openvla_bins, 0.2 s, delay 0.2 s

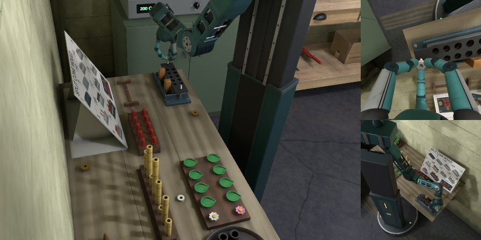R -54 -278 1607, -2 75 66, -44 58 -68, 16, tips 0 -15 152, 14 8 152, -15 9 152. Base. Camera 1741, 6 -77 -64

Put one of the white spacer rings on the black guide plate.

127 134 133 128 128 128 2 128 128 128 128 128 128 128 128 128 128 128 128
